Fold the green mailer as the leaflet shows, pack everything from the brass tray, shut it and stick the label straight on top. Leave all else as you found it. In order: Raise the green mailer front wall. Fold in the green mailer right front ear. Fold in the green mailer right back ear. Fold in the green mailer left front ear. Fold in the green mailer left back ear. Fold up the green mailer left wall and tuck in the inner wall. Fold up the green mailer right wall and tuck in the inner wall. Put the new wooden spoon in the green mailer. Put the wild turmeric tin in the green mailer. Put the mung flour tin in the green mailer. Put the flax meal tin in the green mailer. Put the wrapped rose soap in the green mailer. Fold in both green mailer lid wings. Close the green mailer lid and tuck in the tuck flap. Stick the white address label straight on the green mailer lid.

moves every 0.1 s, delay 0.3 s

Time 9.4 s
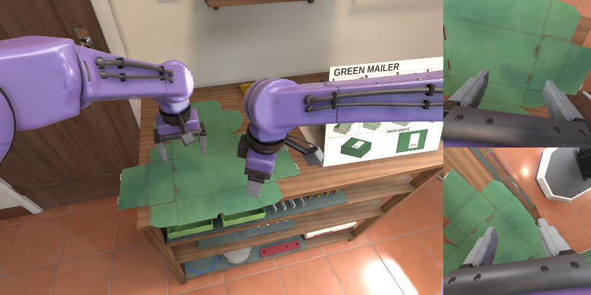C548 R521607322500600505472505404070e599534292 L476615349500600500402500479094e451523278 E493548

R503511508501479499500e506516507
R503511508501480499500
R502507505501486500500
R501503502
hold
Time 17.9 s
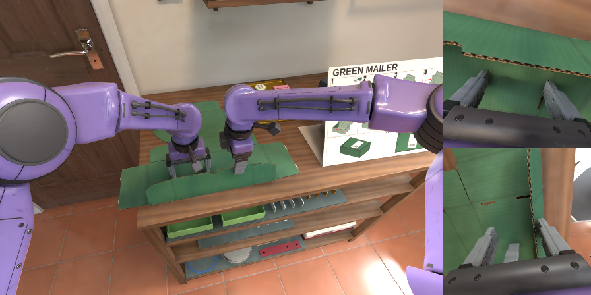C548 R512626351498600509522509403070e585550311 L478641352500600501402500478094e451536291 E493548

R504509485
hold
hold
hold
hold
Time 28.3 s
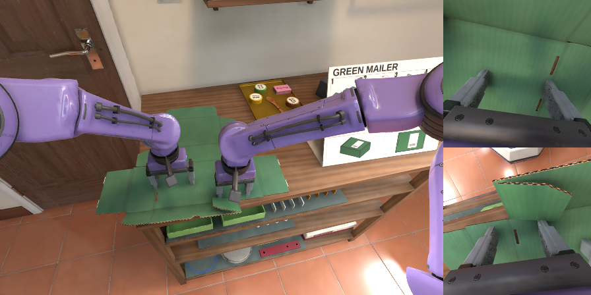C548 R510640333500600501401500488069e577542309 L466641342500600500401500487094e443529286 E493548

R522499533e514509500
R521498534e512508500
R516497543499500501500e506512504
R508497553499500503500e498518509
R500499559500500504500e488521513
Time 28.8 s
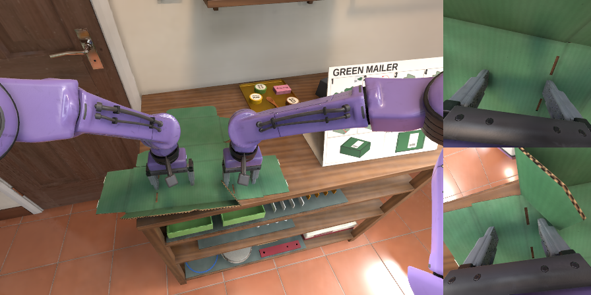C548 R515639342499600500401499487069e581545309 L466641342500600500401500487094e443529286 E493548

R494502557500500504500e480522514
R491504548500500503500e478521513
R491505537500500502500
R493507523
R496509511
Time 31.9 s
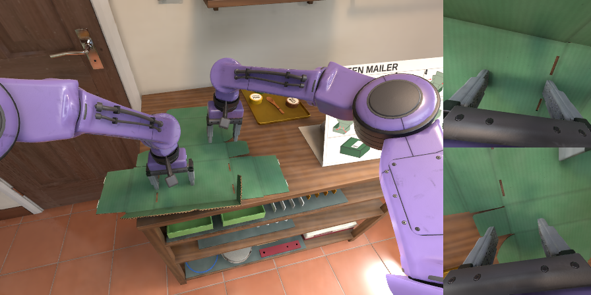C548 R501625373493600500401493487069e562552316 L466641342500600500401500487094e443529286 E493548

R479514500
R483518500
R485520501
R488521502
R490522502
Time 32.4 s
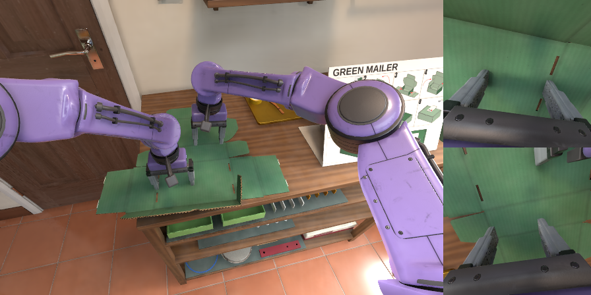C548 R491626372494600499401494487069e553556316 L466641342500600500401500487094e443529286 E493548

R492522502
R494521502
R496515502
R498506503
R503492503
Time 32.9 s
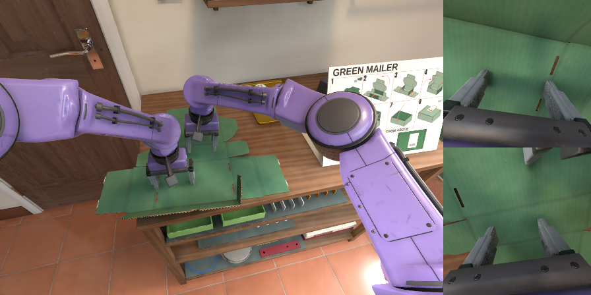C548 R485636371493600499401493487069e548561317 L466641342500600500401500487094e443529286 E493548

R508481503
R516473505
R522472505e524484499
R529474507
R533478507 L500514501
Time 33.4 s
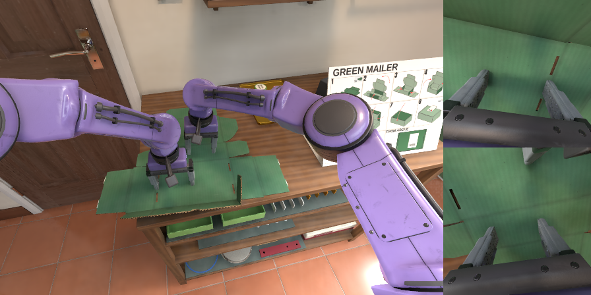C548 R485637371493600500401493487069e548560317 L466641342500600500401500487094e443529286 E493548

R530482507499500496500 L500509501
R524484506500500493500 L500502501
R515488504500500493500 L500495501
R509493502 L500490501
R504496500 L501489500
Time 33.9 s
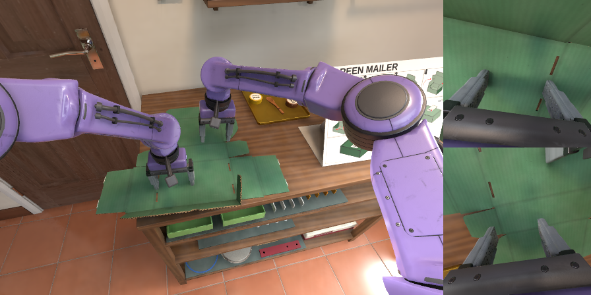C548 R498623373494600500401494487069e560552315 L466641342500600500401500487094e443529286 E493548

hold
hold
hold
hold
hold
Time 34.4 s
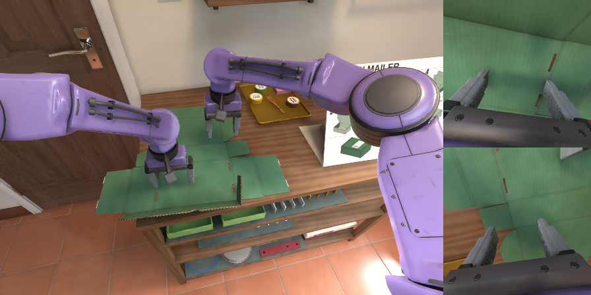C548 R503619373500600500401500487069e560549314 L467638341500600500401500487094e443527283 E493548

R500500499
R500500497
hold
R500500498
hold
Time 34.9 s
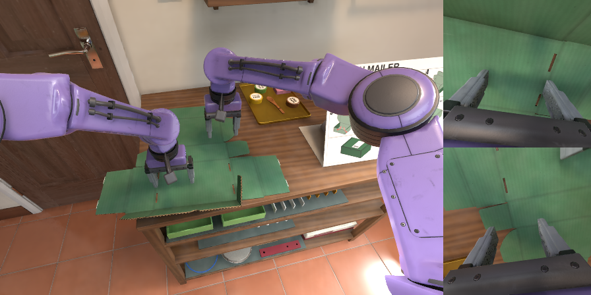C548 R503619373500600500401500487069e560549313 L467638341500600500401500487094e443527283 E493548

hold
hold
R509506501500500501500 L499506500
R520514503500500502500 L499512500500501500500
R532521505500500504500 L499518500
R537526506499501505500e534512502 L500518501
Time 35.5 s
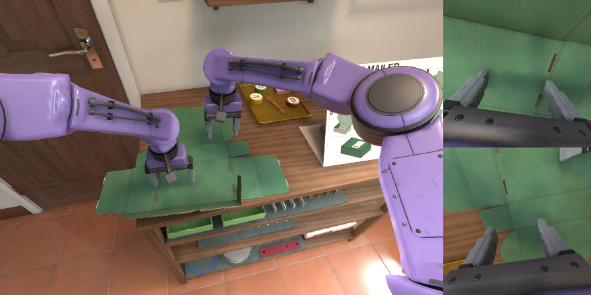C548 R503619372500600500401500487069e561549313 L467638341500600500401500487094e443527283 E493548

R533529505499501504500e530515502 L500515501
R524533505499500503500e522516502
R511531505e510515503
R502527503
R497519502
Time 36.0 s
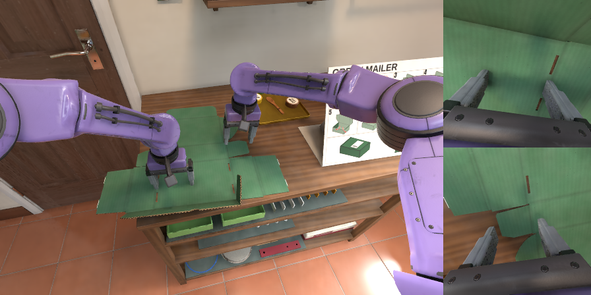C548 R516630374494600500401494488069e572553315 L466641343500600501401500488094e443529287 E493548

R497514502
R497511503
R497511502
R496508502
R495505502
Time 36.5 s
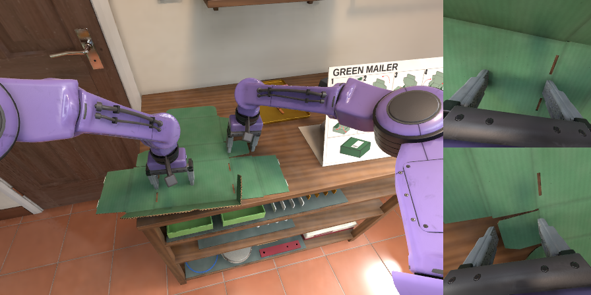C548 R518639374493600500401493488069e574558316 L466641342500600500401500488094e443529286 E493548

R494503502
R493503502
hold
hold
hold
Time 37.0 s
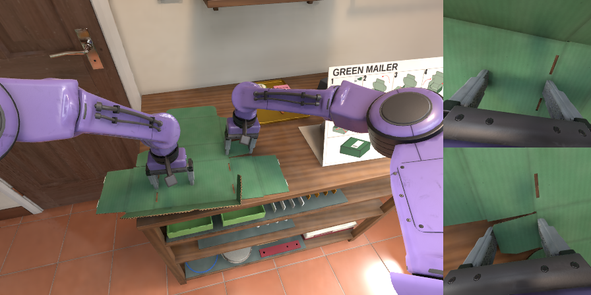C548 R516641374493600500401493488070e573559317 L466641342500600500401500488094e443529286 E493548

R496499502
R495495502
R494491502
R494488502
R492485502
R490483502
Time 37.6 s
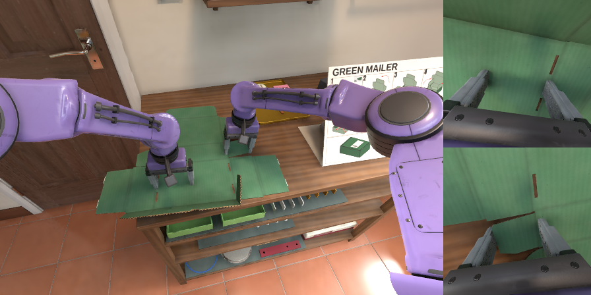C548 R515640374494600500401494488071e572558317 L466641342500600500401500488094e443529286 E493548

R488482501
R486482501e495495499
R483484501
R480485501
R477488500
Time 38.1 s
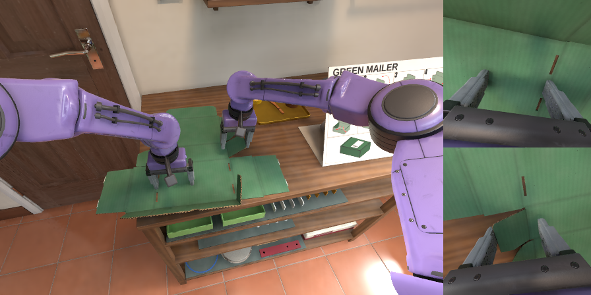C548 R512632374493600500401493488070e570554316 L466641342500600500401500488094e443529286 E493548

R476491500
R475496499
R475499500
R475503500
R476506500
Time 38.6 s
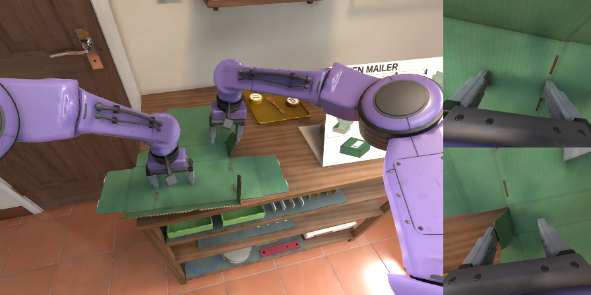C548 R503625373493600500401493488070e564552316 L466641342500600500401500488094e443529286 E493548

R477510500
R479514500
R482517500
R485519501e490513502
R488521501
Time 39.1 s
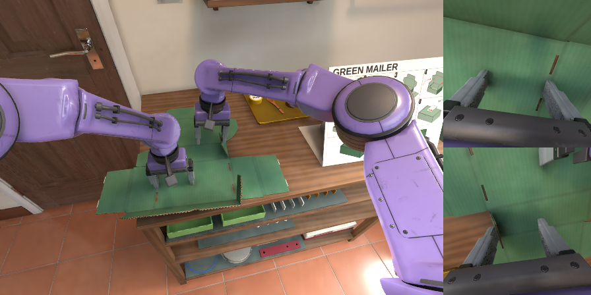C548 R492625371493600500401493488070e555554316 L466641342500600500401500488094e443529286 E493548

R489522502
R491522502
R493521502
R496515502
R499507503
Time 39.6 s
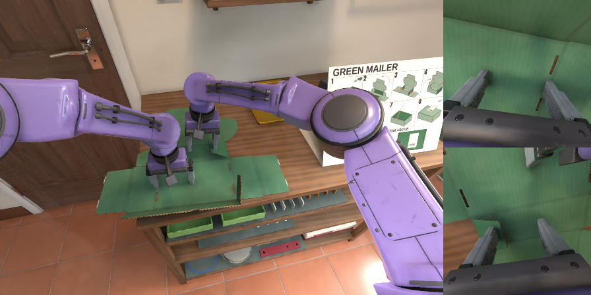C548 R486632371494600499401493488069e549559317 L466641342500600500401500488094e443529286 E493548

R503492504
R508481504
R516473505
R523472505
R530475507e529484498
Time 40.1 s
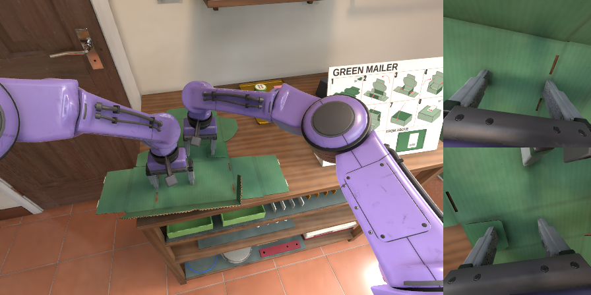C548 R484637370493600500401493488069e548561317 L466641342500600500401500488094e443529286 E493548

R533478507 L500514501
R530482507500500496500 L500509501
R523484506500500493500 L500502501
R514488504500500493500 L500496501
R508492502 L500490501
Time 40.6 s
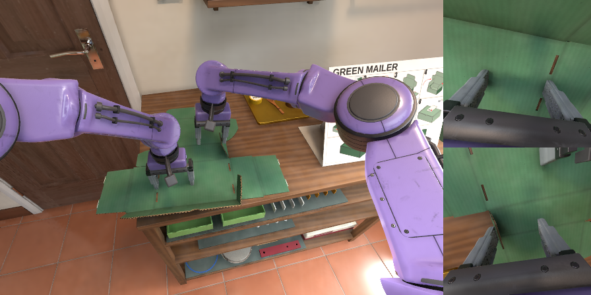C548 R495624372493600500401493488069e558553316 L466641342500600500401500488094e443529286 E493548

L500489500
L501493499
hold
hold
hold
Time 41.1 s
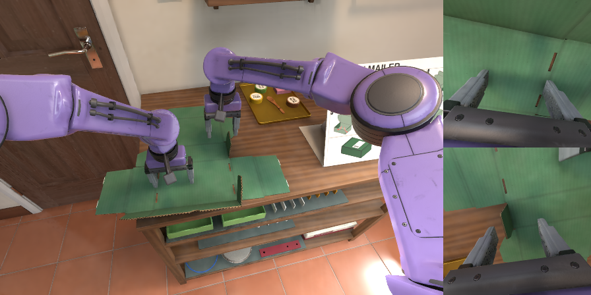C548 R502619372500600500401500488069e561549313 L466639341500600500401500488094e443527283 E493548

R494499485500500500486 L485496499501500500476
R488498470 L469492496502500500500
R484506456e509485493 L452492491503500500500
R484518451e509490495 L444496486503500501500
R490533455e508498499 L440499484503500501500
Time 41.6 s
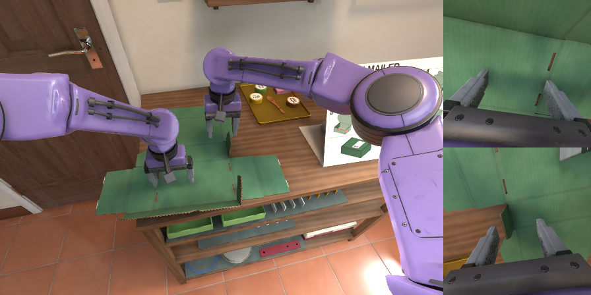C548 R502619371500600500401500488055e561548313 L465637341500600500401500488089e442526283 E493548

R496540464e505503501 L440500484503500501500
R500539473e503506503 L441500480503500501500
R500532479e501506503 L444500475503500501500
R500525487 L455500463504500501500
R500522494 L468502452504500501500
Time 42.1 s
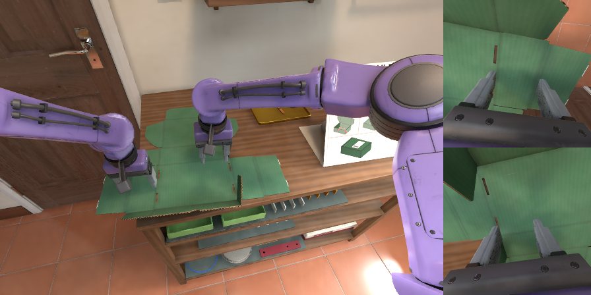C548 R496628352500600501401500488055e564544311 L440635336500600505401500488070e428520275 E493548

R501518499 L485502444504500501500
R501514500 L499503442503500501500
R500512500 L514504448503499501500
R501515500 L523506460503499501500
L528507482502500501500
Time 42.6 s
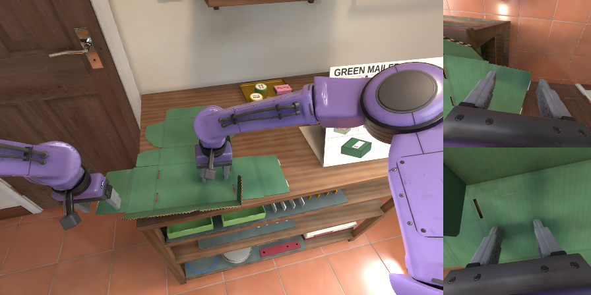C548 R496641346500600500401500488055e563547313 L422636318499599512401500489070e419514261 E493548

L527508499501500500500
L519506507
hold
L502501503500500500500
hold
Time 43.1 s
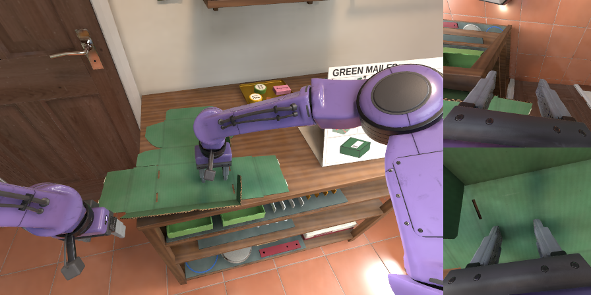C548 R496641347500600501401500488055e562548314 L431638304497599517401500488070e430509257 E493548

hold
L499500508
L497501515
L496501524
L495501531
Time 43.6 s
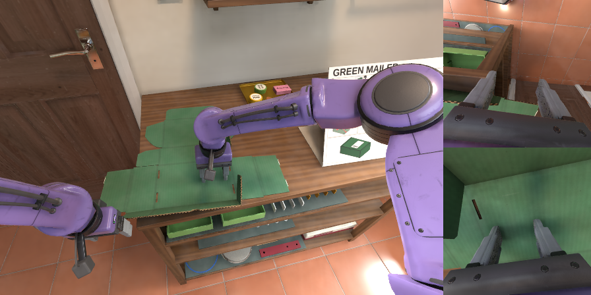C548 R496641347500600501401500488055e563548314 L433639304498598517401500488070e432509258 E493548

L499501536
L505501539e494511519
L514501536498500500500e499511520
L522501532496500499500e503512520
L527502532493500499500e506515524
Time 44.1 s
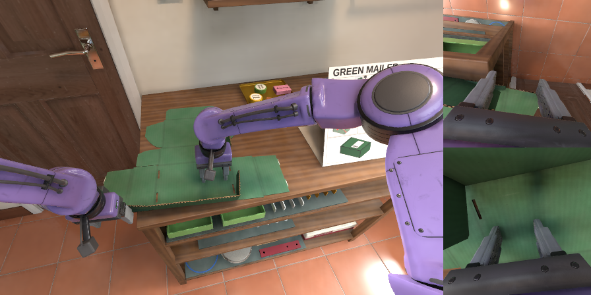C548 R496641347500600501401500488055e563548314 L432639314498598517401500488070e430512263 E493548

L529503533491500499500
L529503525490500499500
L529504512490500498500
L529503500493500498500
L527502494
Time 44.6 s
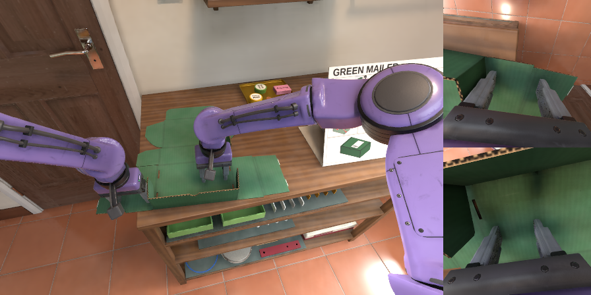C548 R496641347500600501401500488055e563548314 L441639329498600510401500488070e430518274 E493548

L522501491499500500500
L515501489
L509501490
L506501492
L504501495
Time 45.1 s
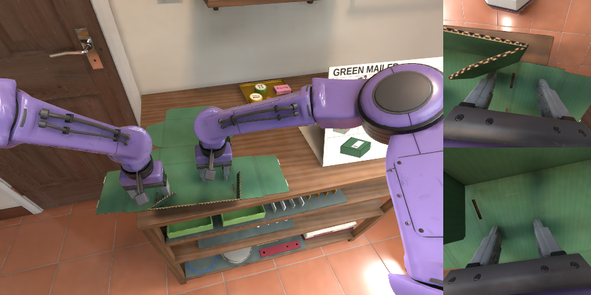C548 R496641347500600501401500488055e563548314 L454639329500600500401500488070e436521278 E493548

L501500499
L495500507
L489499515
L481499521
L475499523
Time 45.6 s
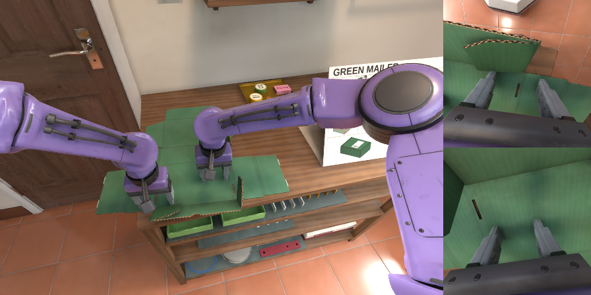C548 R496641347500600501401500488055e563548314 L457639326499600501401499487069e438520276 E493548

L471499523
L471498525
L474497537500500498500
L479496551500500497500
L484499560501500496500
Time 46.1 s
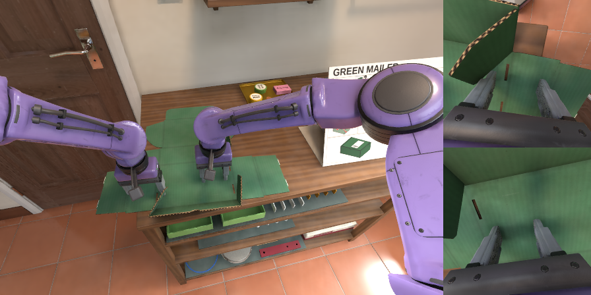C548 R496641347500600501401500488055e563548314 L448638333500600500401500488070e432522279 E493548

L490502560501500496500
L495504552501500497500
L499505541501500498500
L501507526
L502508513
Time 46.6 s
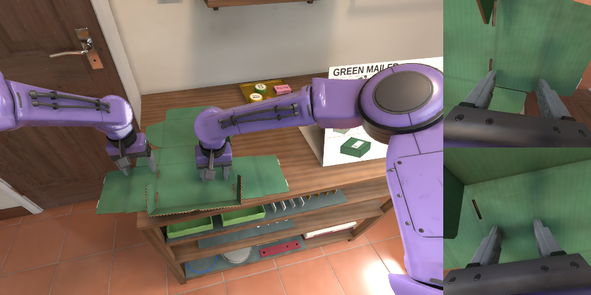C548 R496641347500600501401500488055e563548314 L439637354505600500401505488070e425533288 E493548

L502509505
L502510503
L503509502
L505506503
L506503503
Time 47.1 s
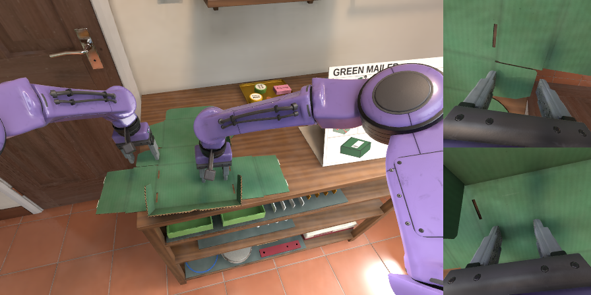C548 R496641347500600501401500488055e563548314 L439639365506600501401507488070e426542294 E493548

L506502503
L505502503
L505501503499500499500
hold
hold
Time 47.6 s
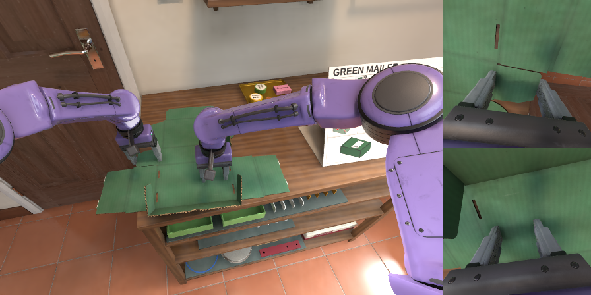C548 R496641347500600501401500488055e563548314 L441641365506600501401506488071e427543295 E493548

R500515500
hold
L504499503
L504495503
L505490503
L507487503
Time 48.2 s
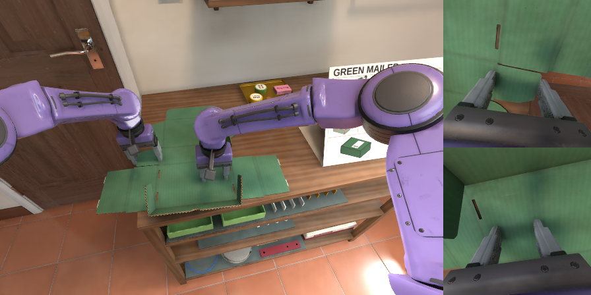C548 R496641347500600501401500488055e563548314 L441641365506600501401506488072e427543295 E493548

L509484503
L511483503
L514482504e500493496
L517483504
L521485505
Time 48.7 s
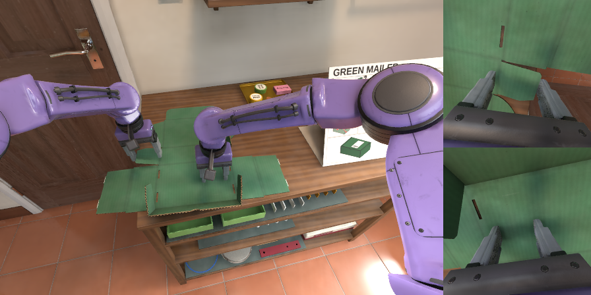C548 R496641347500600501401500488055e563548314 L442636366506600501401506488072e428540294 E493548

L522486505
L523489505
L524491505
L525495506
L525498506
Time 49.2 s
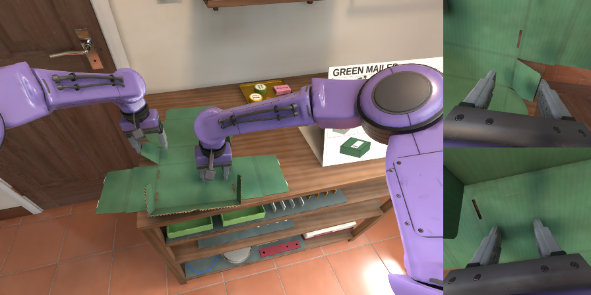C548 R496641347500600501401500488055e563548314 L449627366506600501401506488070e430537292 E493548

L524502506
L524506505
L523510505
L521514505
L517517505
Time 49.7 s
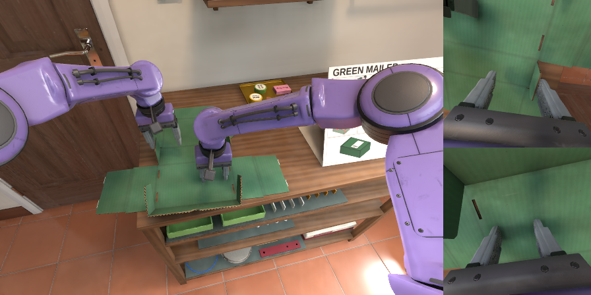C548 R496641347500600501401500488055e563548314 L460624368506600501401507488070e436538293 E493548

L513520504
L511521504
L509522503
L507522503
L505521503
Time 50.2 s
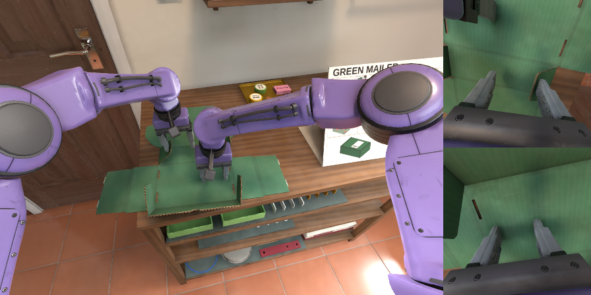C548 R496641347500600501401500488055e563548314 L469629369507600501401507488070e442542296 E493548

L503515503
L500506503
L496492502
L491480501
L484472500
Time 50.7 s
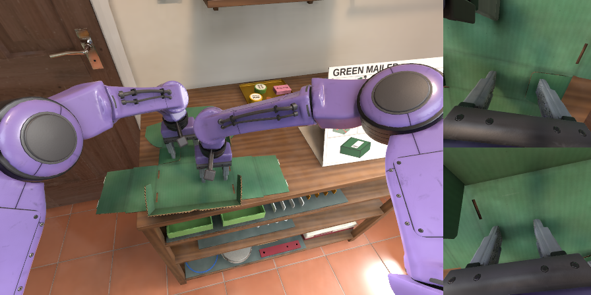C548 R496641347500600501401500488055e563548314 L473638369507600501401507488070e444547298 E493548

L477472499
L469475498
L465478498
L468481499499500504500
L476484500499500507500
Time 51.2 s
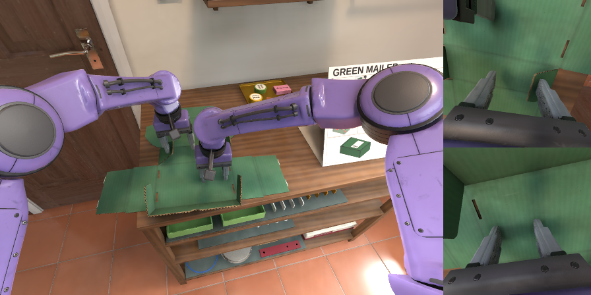C548 R496641347500600501401500488055e562548314 L468629369507600501401507488070e441541295 E493548

L485489500499500507500
L491494501
L495499502499500501500
hold
hold
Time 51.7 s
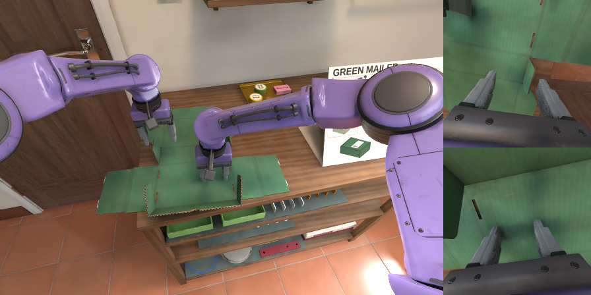C548 R496641347500600501401500488055e563548314 L455620367501600501401501488070e437535291 E493548

L500502502
hold
L499502500
L493503488500500497500
L485504473500500493500e471479479
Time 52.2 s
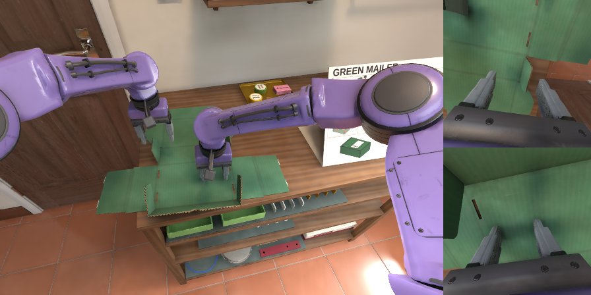C548 R496641347500600501401500488055e563548314 L454619367500600500401500488070e436535291 E493548

L474505459501500489500
L467508454501500487500
L459513458501500486500
L453517465501500486500
L449520471501500486500
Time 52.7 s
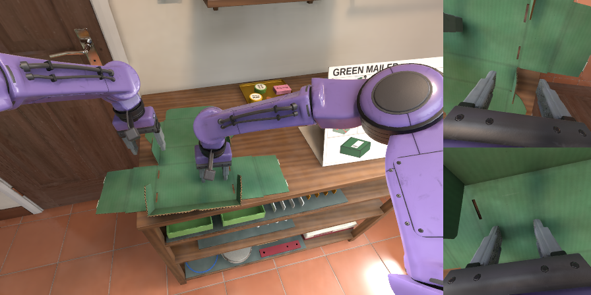C548 R496641347500600501401500488055e562548314 L449619358507600502401507488070e428528284 E493548

L449522474500500487500
L456530479500501487500
L467537485501500488500
L484539493501500491500
L497533499500500494500
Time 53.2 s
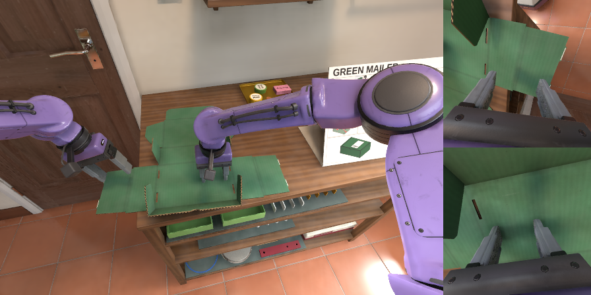C548 R496641347500600501401500488055e563548314 L426627340531595505406531488070e401528270 E493548

L503521502
hold
hold
hold
hold
